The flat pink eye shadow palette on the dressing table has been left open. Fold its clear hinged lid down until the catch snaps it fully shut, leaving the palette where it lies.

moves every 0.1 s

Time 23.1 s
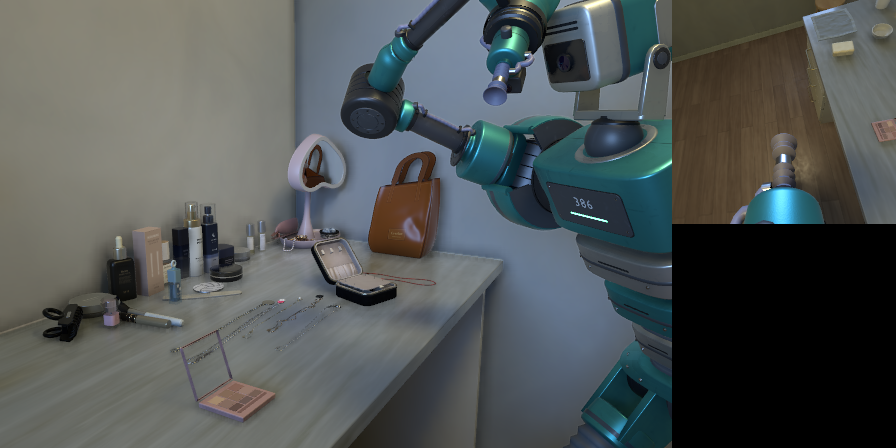C511 R540495392466566433412502547040e513494471

hold
R495504502501500500500
R486509505502501500500
R475516510504502499500
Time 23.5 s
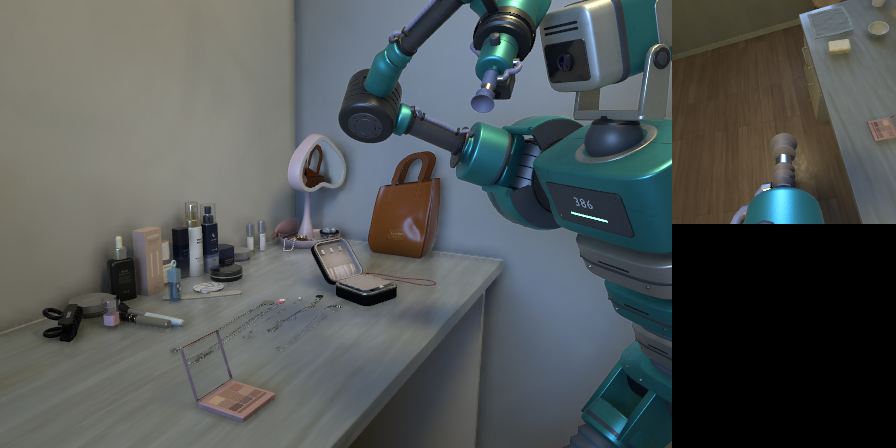C511 R536498394465567435412501547040e512496472

R466523514505502499500
R461527516506502499500
R459529517507502499500
R459529516507502499500
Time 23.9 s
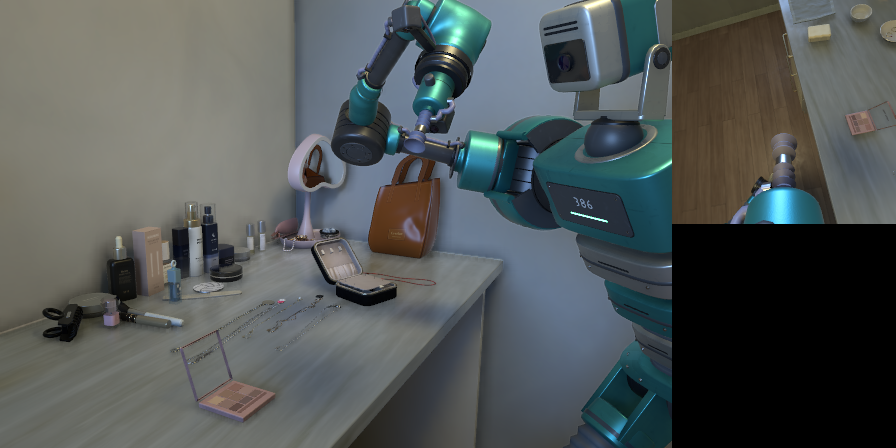C511 R518510401465574442413498550040e509507483

R459529516506503499500
R459529516506503499500
R460529517507502499500
R460529516507502499500
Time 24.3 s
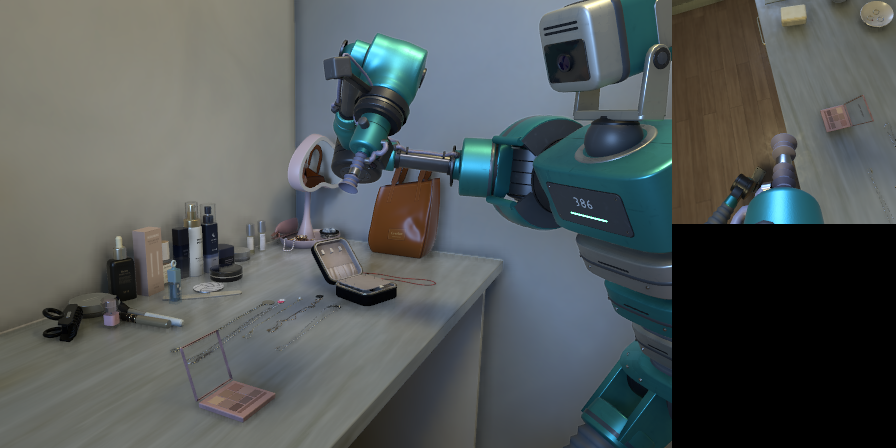C511 R500523408465580451415494552040e509516492

R460530516506503499500
R460531516506503499500
R460530516507502499500
R461530516507502500500
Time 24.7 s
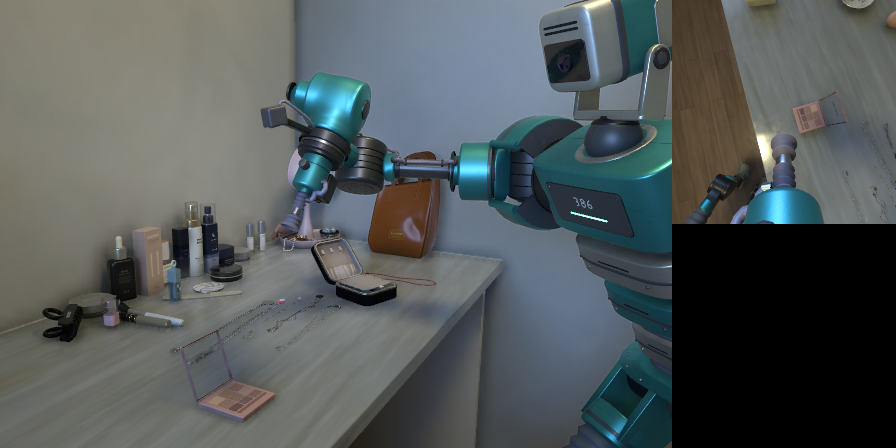C511 R482536414464585461417490555040e510523497

R461532516506503500500
R461532516506503499500
R462532515507502499500
R463533515507502499500
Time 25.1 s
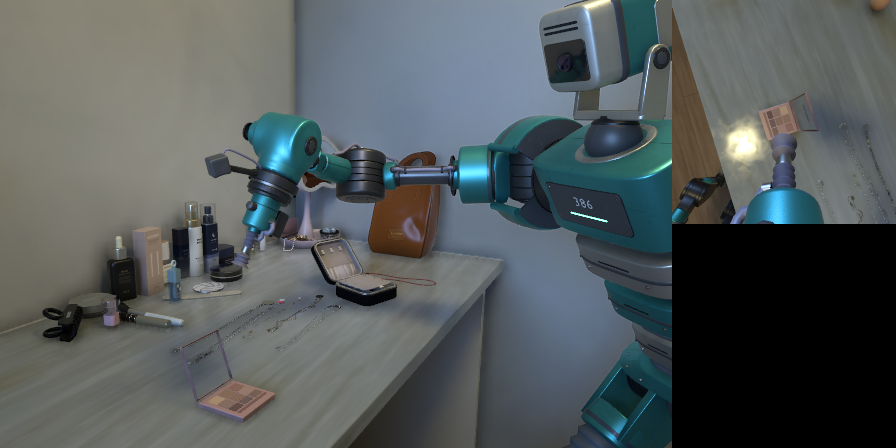C511 R465551421465589471419486556040e510527497

R463534515506503500500
R464535514506503500500
R467535513506502499500
R473531510505502500500
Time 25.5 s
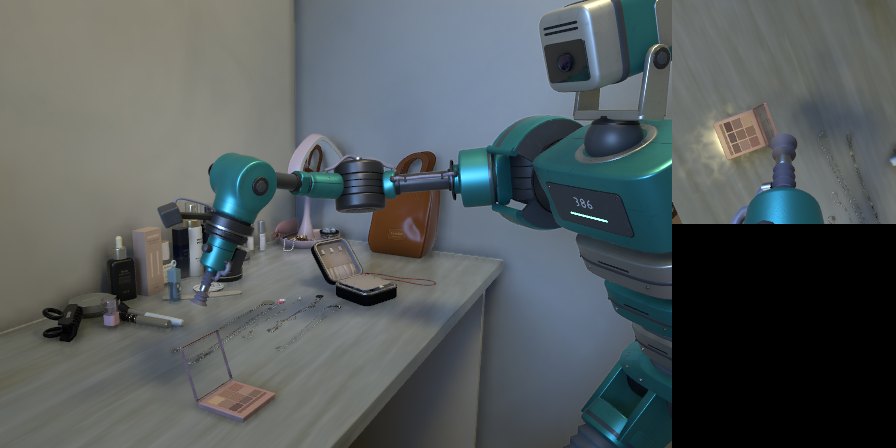C511 R449567427465592481420482558040e509532492

R481524507504502500500
R490513504
R497505501
hold
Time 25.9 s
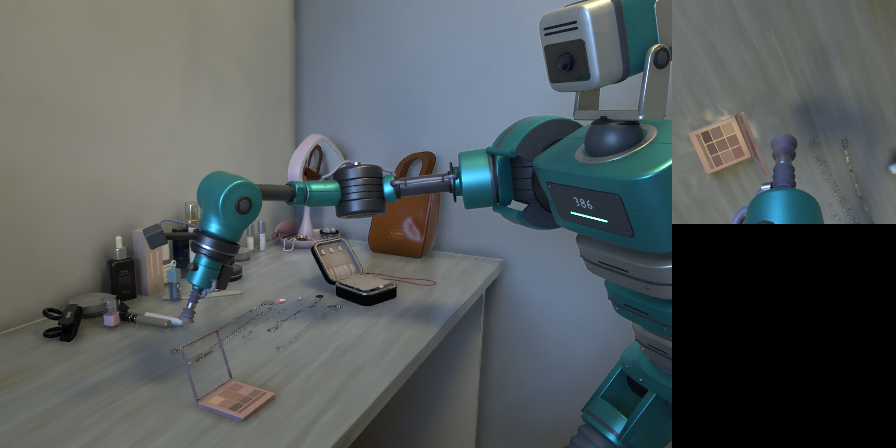C511 R446572429465592483421481558040e509534488

hold
R495512501
R494523500
R513518489
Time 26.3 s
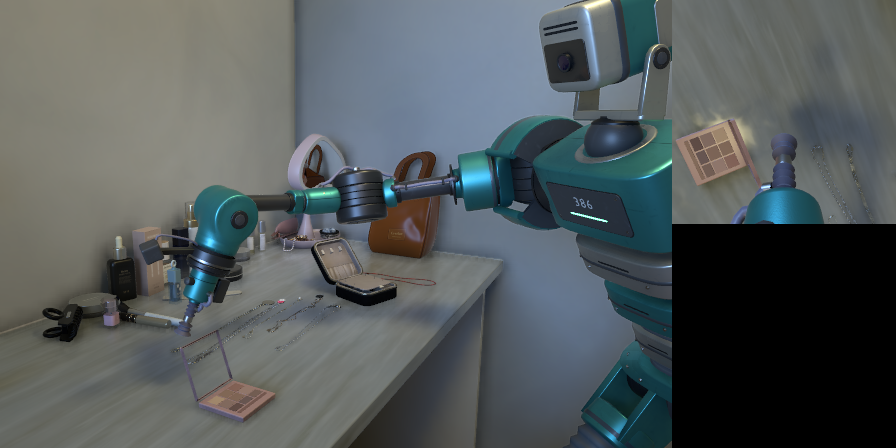C511 R445578428465592483421481558040e509536487

R536507478
R545503475
R543505476
R532512481
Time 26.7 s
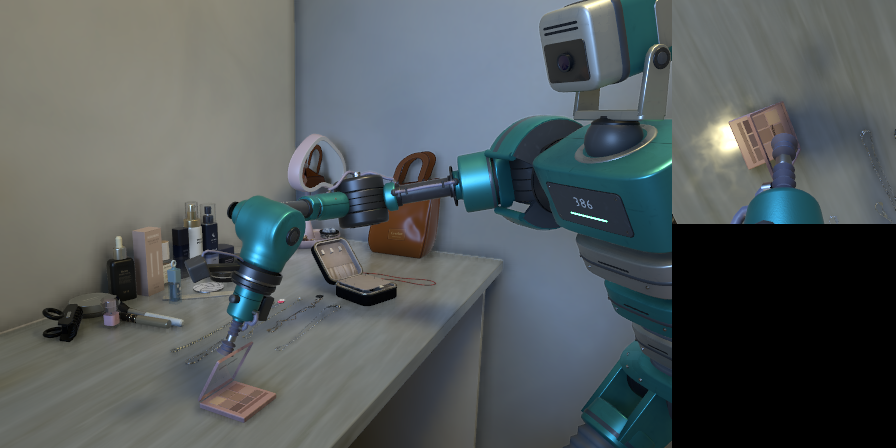C511 R463580418464592483421480558040e510538489

R521518485
R513519489
R508517492
R505515494
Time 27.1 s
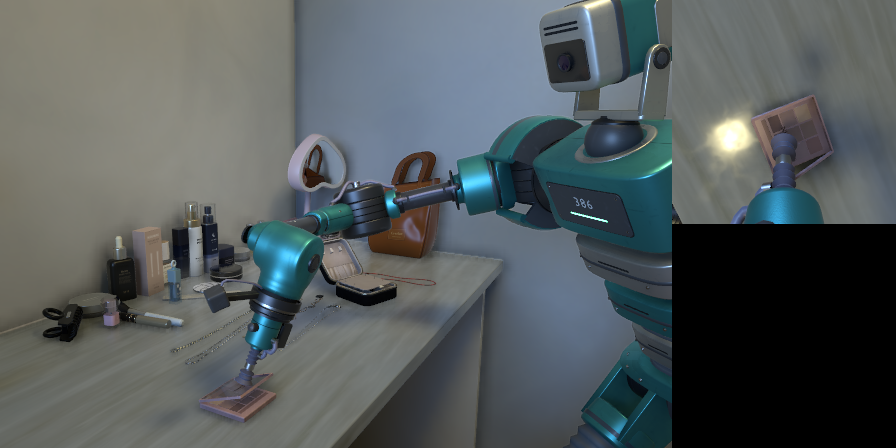C511 R469588413465592483421480558040e510542487

R503512496
R501509497
R500508498
R499507498
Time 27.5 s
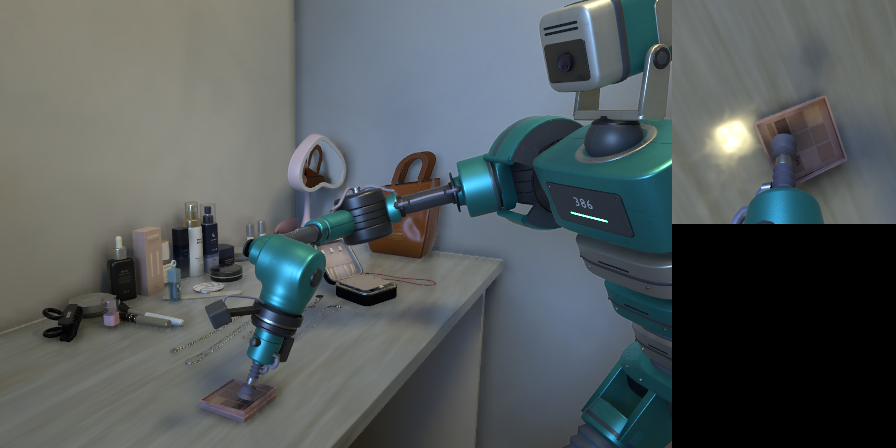C511 R469592412465592483421480558040e511544485

R498506499
R498506499
R497507499
R497507499
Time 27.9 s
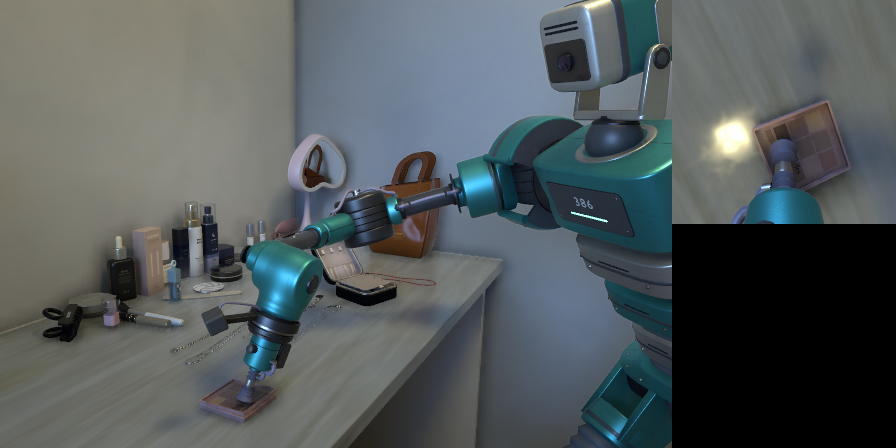C511 R468594412465592483421480558040e511545484

R498507499
R499506500
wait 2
R500506500
R500507500
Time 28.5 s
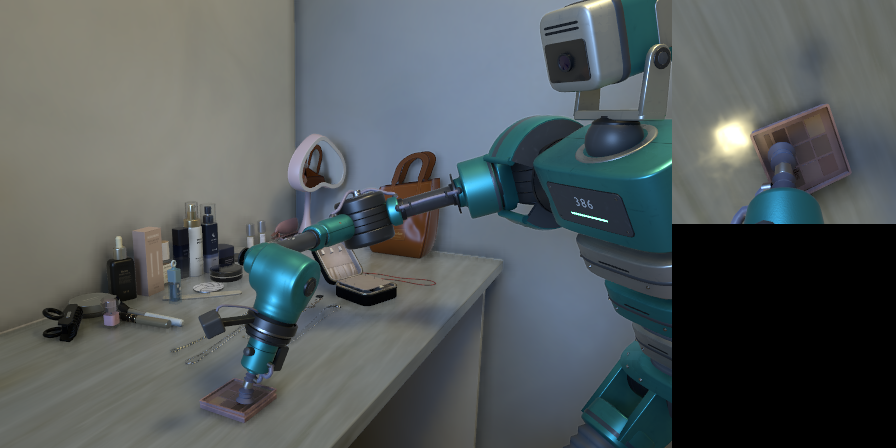C511 R467595411465592483421481558040e511546483

R500507500
R499508500
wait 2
R500509499
R499510499
hold
R499511499
hold
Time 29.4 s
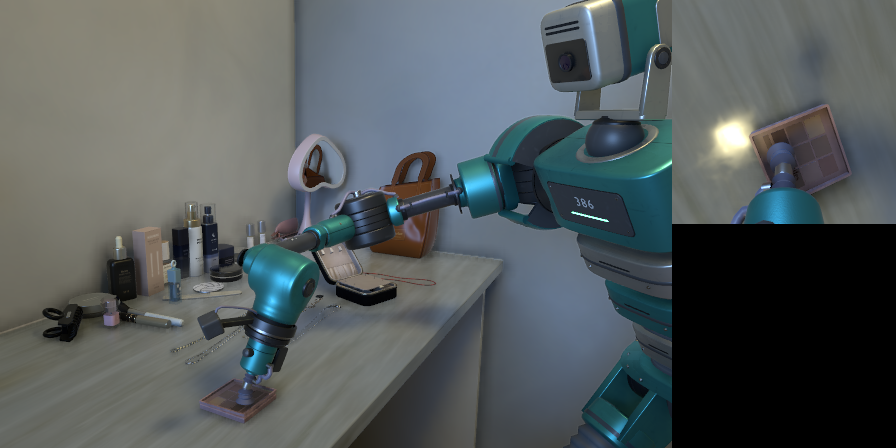C511 R467595411465592483421481558040e511546483

hold
hold
hold
R501503501
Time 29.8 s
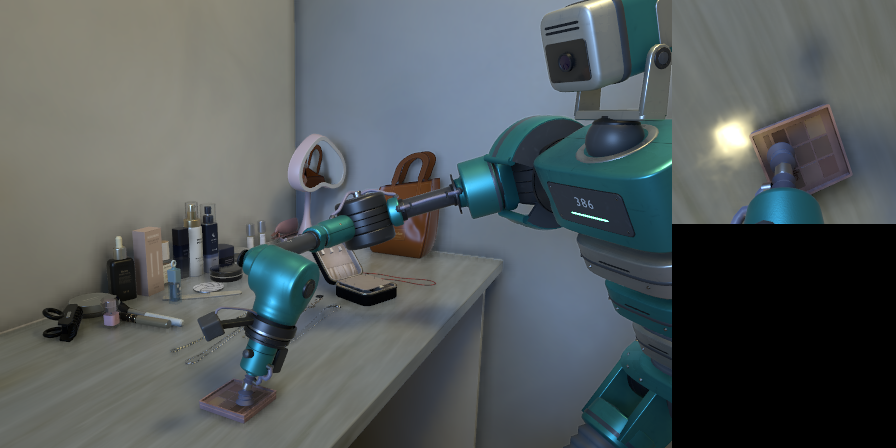C511 R467595411465592483421481558040e511546483

R504496502
R508484504
R511474506
R511470506e497483512
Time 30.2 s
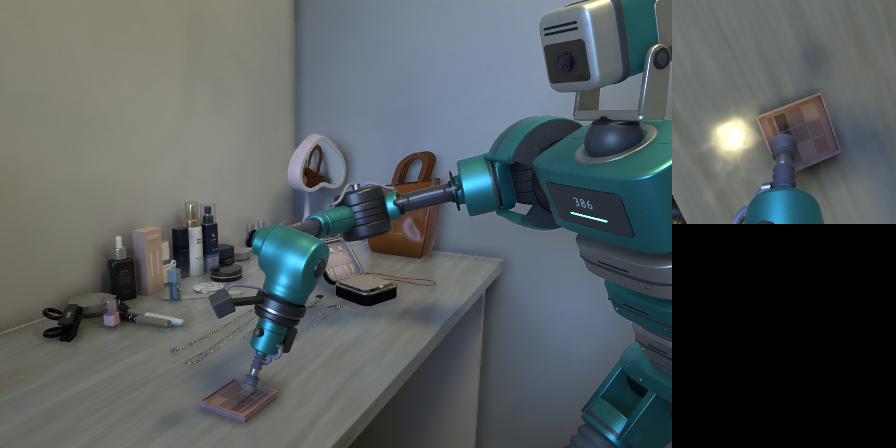C511 R471587413465592483421480558040e510543486

R511472505
R509478503
R506484503
R503492501
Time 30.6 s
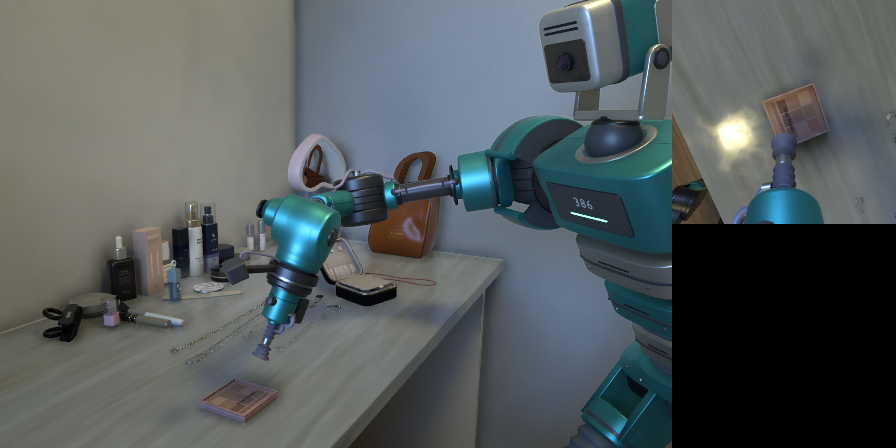C511 R474578415465592483421480558040e510538490

hold
hold
hold
hold
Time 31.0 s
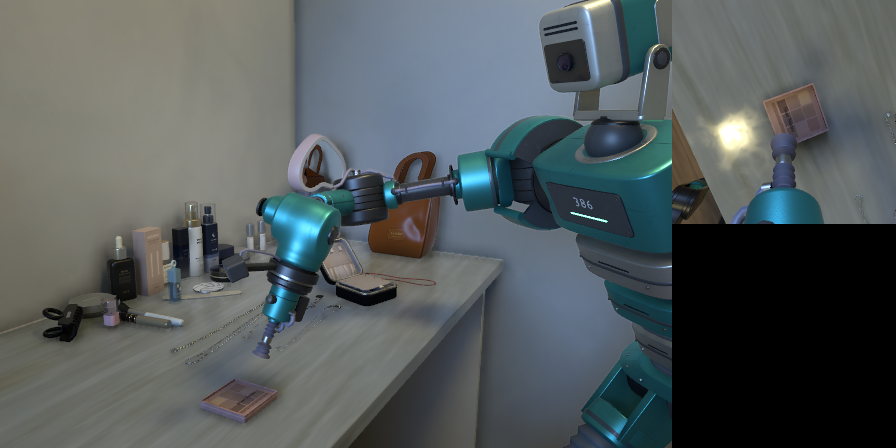C511 R474578414465592483421480558040e510537490

hold
hold
hold
hold
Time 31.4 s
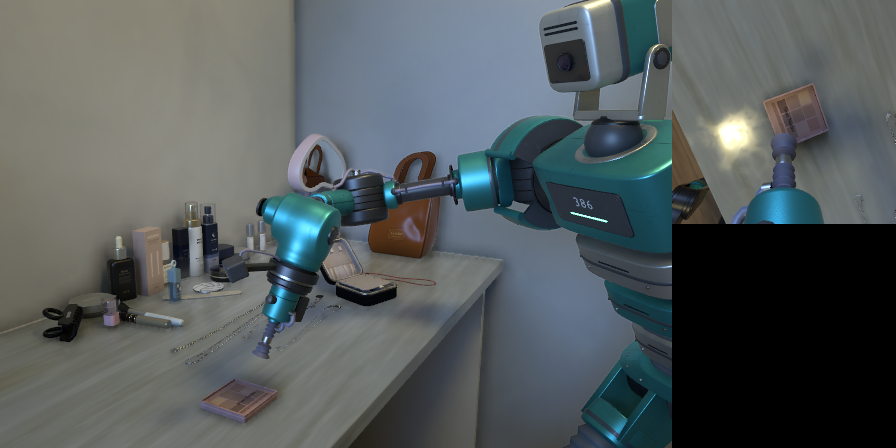C511 R474578414465592483421480558040e510537490

done
